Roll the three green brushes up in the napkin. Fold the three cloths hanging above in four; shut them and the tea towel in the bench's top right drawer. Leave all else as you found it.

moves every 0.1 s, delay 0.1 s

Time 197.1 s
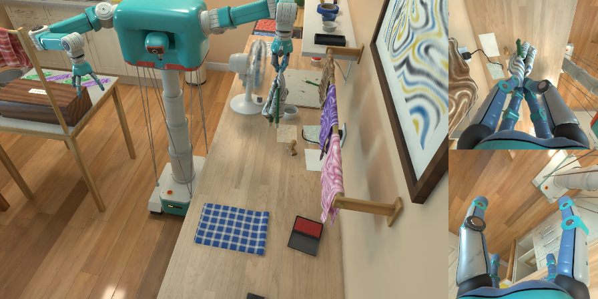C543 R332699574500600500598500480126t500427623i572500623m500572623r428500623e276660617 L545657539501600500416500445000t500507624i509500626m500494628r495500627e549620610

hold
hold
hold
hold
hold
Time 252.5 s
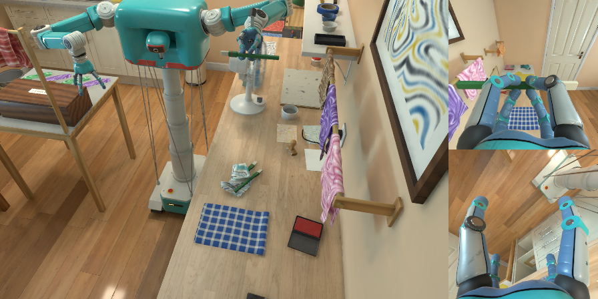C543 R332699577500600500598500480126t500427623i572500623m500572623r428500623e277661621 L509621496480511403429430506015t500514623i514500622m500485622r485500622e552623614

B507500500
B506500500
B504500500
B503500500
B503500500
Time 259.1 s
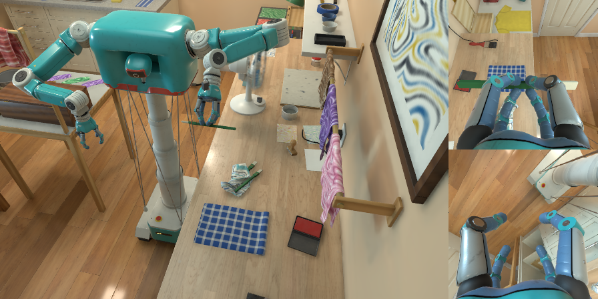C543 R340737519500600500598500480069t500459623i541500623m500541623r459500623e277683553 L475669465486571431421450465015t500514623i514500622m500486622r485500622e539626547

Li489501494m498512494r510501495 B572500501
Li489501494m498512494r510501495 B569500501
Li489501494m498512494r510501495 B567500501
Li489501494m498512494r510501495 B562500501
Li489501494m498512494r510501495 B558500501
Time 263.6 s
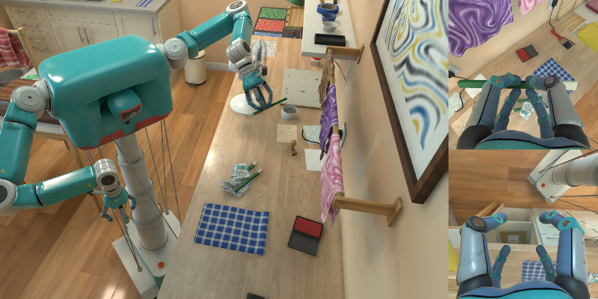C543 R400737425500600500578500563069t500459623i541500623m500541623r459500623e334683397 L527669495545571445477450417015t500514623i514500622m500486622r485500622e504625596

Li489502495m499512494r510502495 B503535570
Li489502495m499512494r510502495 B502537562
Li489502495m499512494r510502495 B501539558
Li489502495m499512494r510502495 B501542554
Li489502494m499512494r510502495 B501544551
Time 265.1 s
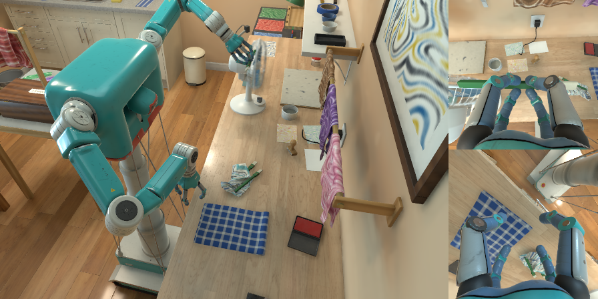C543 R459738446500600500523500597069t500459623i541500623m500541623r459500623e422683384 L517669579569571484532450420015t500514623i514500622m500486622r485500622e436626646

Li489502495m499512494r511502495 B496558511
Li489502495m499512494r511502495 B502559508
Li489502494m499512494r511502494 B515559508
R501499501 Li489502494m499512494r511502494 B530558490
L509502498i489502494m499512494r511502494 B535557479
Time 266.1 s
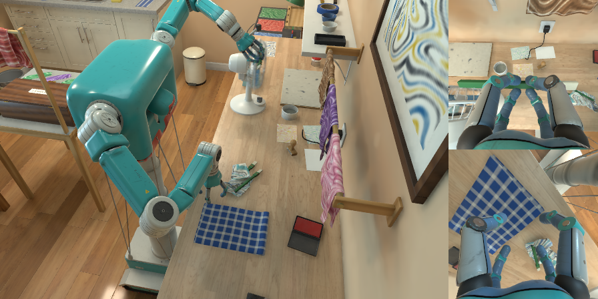C543 R475737446500600500521500598069t500459623i541500623m500541623r459500623e440683383 L531669580569571486534450421015t500514623i514500622m500486622r485500622e447625645

L506501499i489502494m499512494r510502495
Li489502495m499512494r510502495
Li489502495m499512494r510502495
Li489502495m499512494r510502495
Li489502494m499512494r510502495
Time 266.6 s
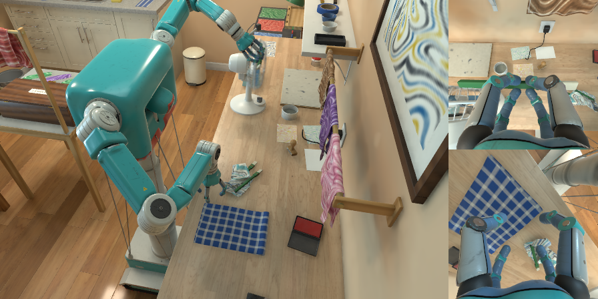C543 R477737448500600500519500598069t500459623i541500623m500541623r459500623e443683384 L530669584569571487536450421015t500514623i514500622m500486622r485500622e446626646

Li489502494m499512494r510502495
L500501502i489502494m499512494r510502495 B500500500
L494510492501500504500i489502495m499512494r510502495
L485521481502500509500i489502495m499512494r510502495
L480528475502500511500i489502495m499512494r510502495
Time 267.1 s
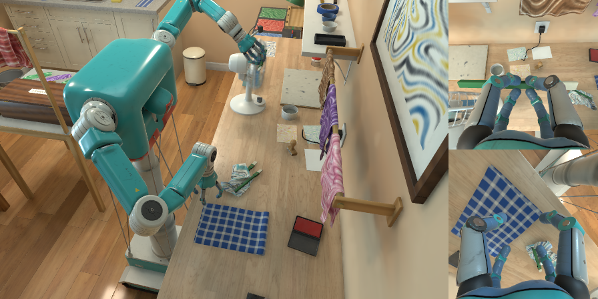C543 R474737447500600500522500598069t500459623i541500623m500541623r459500623e439683384 L530671579568572486535451420015t500514623i514500622m500486622r485500622e451627645

L480531476502499511500i489502494m499512494r510502495
L481532476503499512500i489502494m499512494r510502495
L482531475503499512500i489502494m499512494r510502495
L482531476502500512500i489502495m499512494r510502495
L482533480502500511500i489502495m499512494r510502495
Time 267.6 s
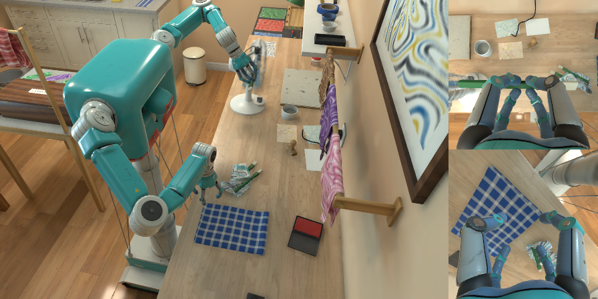C543 R474737446500600500522500598069t500459623i541500623m500541623r459500623e439683384 L520688566551585490545463419015t500514623i514500622m500486622r485500622e467637639

L484535485502500511500i489502495m499512494r510502495e521519485
R499499500 L487538489502500510500i489502494m499512494r510502495
L489540493502499509500i489502494m499512494r510502495
L489542495502500509500i489502494m499512494r510502495
L489542496502500510500i489502495m499512494r510502495
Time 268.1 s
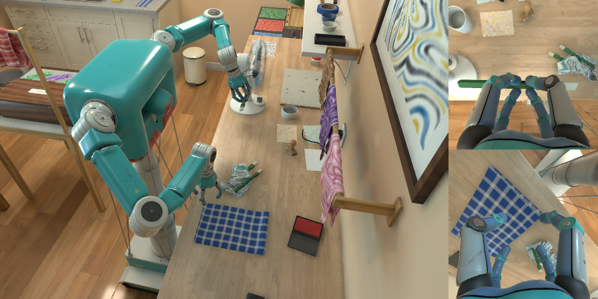C543 R474737446500600500522500598069t500459623i541500623m500541623r459500623e439683383 L512708558533594493551476418015t500514623i514500622m500486622r485500622e478649632

L489544497502500510500i489502495m499512494r510502495
L490543497502500509500i489502495m499512494r510502495
L490543496502500509500i489502494m499512494r510502495
L489543496502500509500i489502494m499512494r510502495
L489543496502500509500i489502494m499512494r510502495e504523487
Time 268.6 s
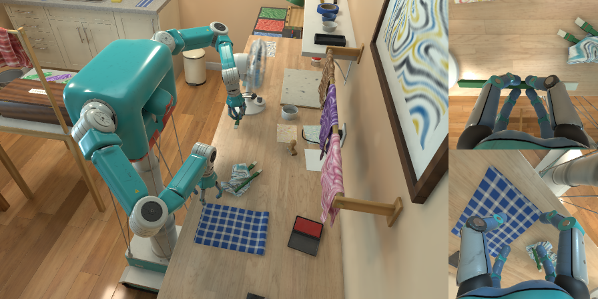C543 R474737446500600500522500598069t500459623i541500623m500541623r459500623e439683383 L506732556516599497554489417015t500514623i514500622m500486622r485500622e481663627

L490540497501500509500i489502494m499512494r510502495
L492539497501500509500i489502495m499512494r510502495
L493536498501500506500i489502495m499512494r510502495
L496532499i489502495m499512494r510502495
L498527500i489502494m499512494r510502495
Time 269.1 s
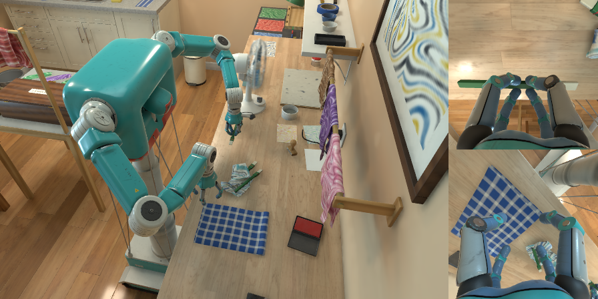C543 R474738446500600500522500598069t500459623i541500623m500541623r459500623e439683384 L501755554500600500555500417015t500514623i514500622m500486622r485500622e482675620

L498524500500500500500i489502494m499512494r510502495
L499516500i489502494m499512494r510502495
Li489502495m499512494r510502495
Li489502495m499512494r510502495
Li489502495m499512494r510502495
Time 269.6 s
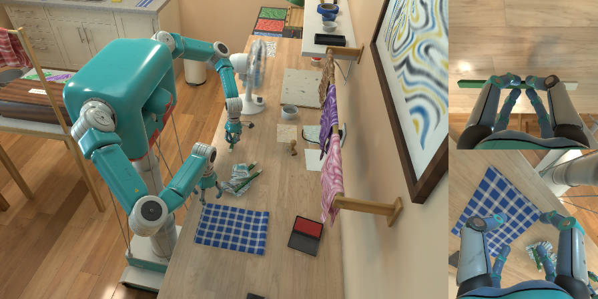C543 R474737446500600500522500598069t500459623i541500623m500541623r459500623e439683384 L500765554500600500555500417015t500514623i514500622m500486622r485500622e481681617

Li489502494m499512494r510502495
L500503500i489502494m499512494r510502495
L500508500i489502494m499512494r510502495
L499511500i489502494m499512494r510502495
L499511500t500494497i491502496m499510495r509502496
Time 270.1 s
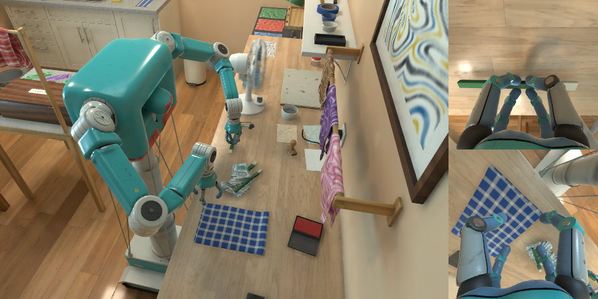C543 R474737446500600500522500598069t500459623i541500623m500541623r459500623e439683384 L501767554500600500555500417015t500514623i514500622m500486622r485500622e481682617

L499507500t500497499i496501498m500504498r504501498
L499502501t500501500i501500500m500499500r499500500
Lt500502500i502500500m500498500r498500500
Lt500503500i503500500m500497500r497500500
Lt500504500i504500500m500496500r496500500
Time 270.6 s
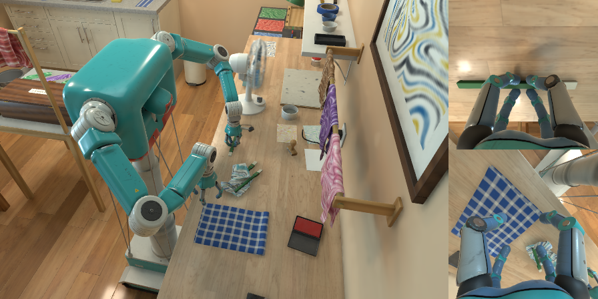C543 R474737446500600500522500598069t500459623i541500623m500541623r459500623e439683384 L500771554500600500555500417019t500516623i516500622m500484623r484500622e481684616

Lt500506500i506500500m500494500r494500500
hold
Lr498500500
Li501500501r499500501
hold
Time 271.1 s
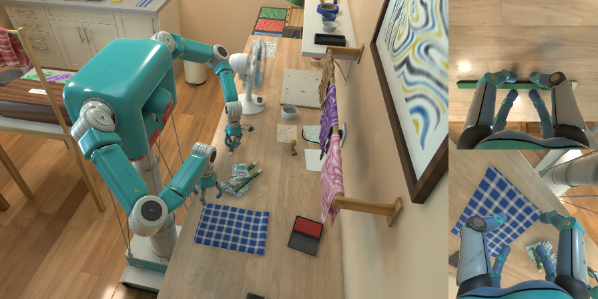C543 R474737446500600500522500598069t500459623i541500623m500541623r459500623e439683384 L500771554500600500555500417031t500522623i522500622m500478623r478500622e481684616

hold
L499488500t500501500i501500500m500499500r499500500
L500478498t500502500i502500500m500498500r498500500
L503475490500503500500
L504476480500506500500
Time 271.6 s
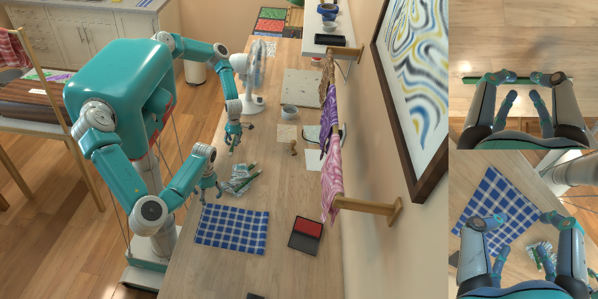C543 R474737446500600500522500598069t500459623i541500623m500541623r459500623e439683384 L501766554500600500555500417034t500523623i523500623m500476623r477500623e481682617

L505477474500508500500
L506478474500508500500
L507480473500508500500
L508483472500508500500
L509488469500509500500
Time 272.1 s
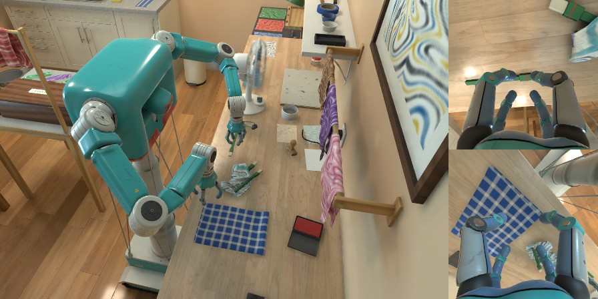C543 R474737446500600500522500598069t500459623i541500623m500541623r459500623e439683384 L504755542500600500544500410036t500525623i524500623m500475623r475500623e488679609

L510493466500510500500
L510497463500511500500
L511500462500511500500
L511501462500512500500
L510501465500511500500
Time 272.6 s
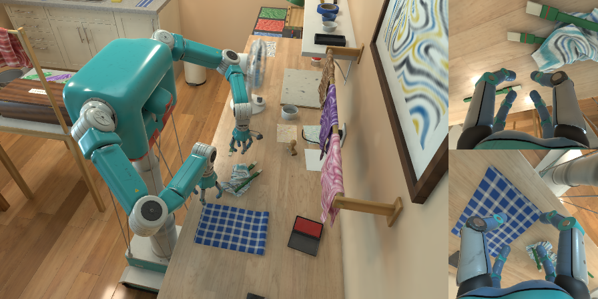C543 R474737446500600500522500598069t500459623i541500623m500541623r459500623e439683384 L510752523500600500526500403036t500525623i524500623m500475623r475500623e494679591

L506500478
L501499493500502499500
hold
hold
L505500484499504500500
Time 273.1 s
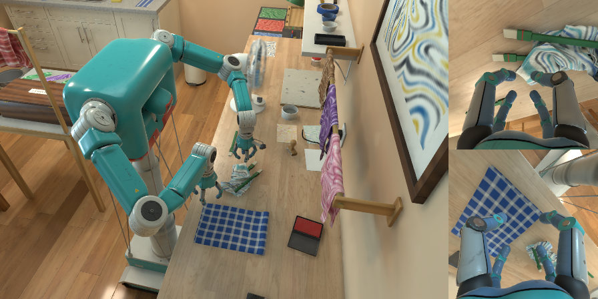C543 R474737446500600500522500598069t500459623i541500623m500541623r459500623e439683384 L513753513500600501516501401036t500525623i524500623m500475623r475500623e496680581

L510501468499509500500
L512500460500511500500
L510500464500511500500
L505500478
L501499493500502499500
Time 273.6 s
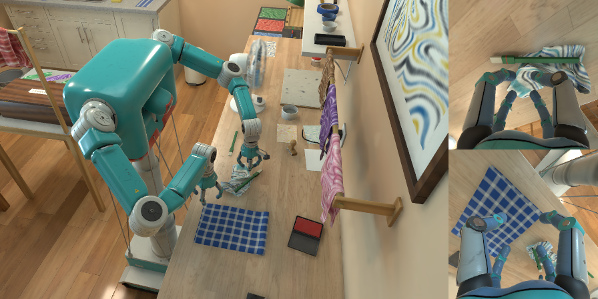C543 R474738446500600500522500598069t500459623i541500623m500541623r459500623e439683384 L518754498499600500501500400036t500525623i524500623m500475623r475500623e495679565

hold
hold
L505509504500499500500t500503500i503500500m500497500r497500500
L511520508500498500500
L513525510500497500500
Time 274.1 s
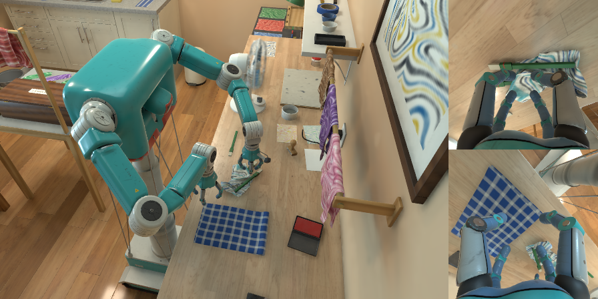C543 R474737446500600500522500598069t500459623i541500623m500541623r459500623e439683384 L519755497500600500500500400037t500525623i525500623m500475623r475500623e495680562

L512523510500497500500
L507521506499498500500
L502519502
L499514500
L499509501
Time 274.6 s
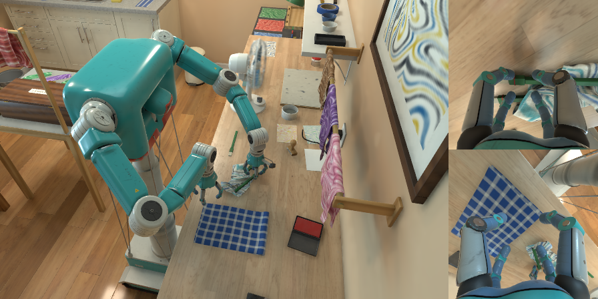C543 R474737446500600500522500598069t500459623i541500623m500541623r459500623e439683384 L524768501499600500504500400042t500527623i527500623m500472623r472500623e491686559

L499504501
hold
hold
L499501500t500497500i498500500m500503500r502500500
Lt500497499i494500498m500505499r505500499
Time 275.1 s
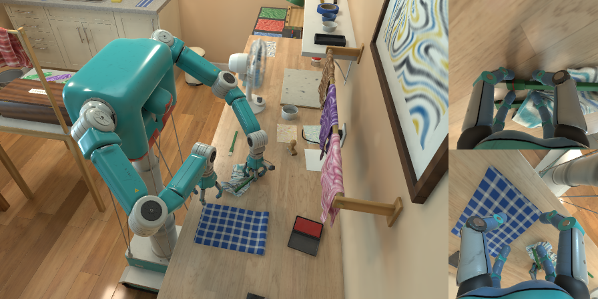C543 R474737446500600500522500598069t500459623i541500623m500541623r459500623e439683384 L524771501500600500504500400042t500527623i527500623m500472623r473500623e490687558

Lt500493498i489500496m500510497r510500497
Lt500491497i486500495m500513496r513500496
L500500501i489500496m500511496
Lt500494498i490500497m500509497r507500498
Li490500497m500509497r505500499
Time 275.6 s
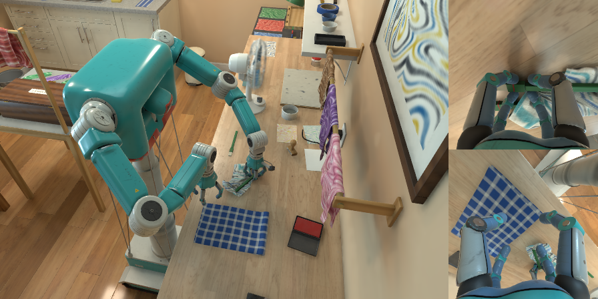C543 R474738446500600500522500598069t500459623i541500623m500541623r459500623e439683384 L524771501500600500504500400024t500518620i519500621m500480621r484500619e490687558

hold
Lt500497499i489500496m500510496r505500498
Lt500496499r506500498
hold
L500497501
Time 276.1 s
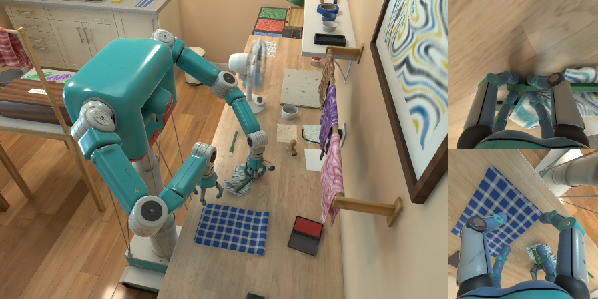C543 R474737446500600500522500598069t500459623i541500623m500541623r459500623e439683384 L524771501500600500504500400022t500517620i518500622m500481621r485500620e490687558

L500495501t500496499i488500495m500511496
L501493501r506500497
L501493502r507500497
L501493502t500495498m500512496
L500493502
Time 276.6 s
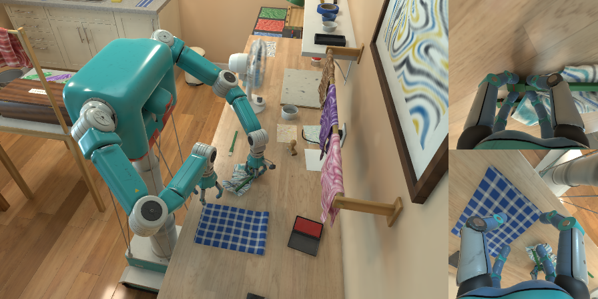C543 R474737446500600500522500598069t500459623i541500623m500541623r459500623e439683384 L525769501500600500504500400022t500516621i518500622m500481622r485500620e491686559

L501492503
L502491504
L502490503
L502489503
L502489504
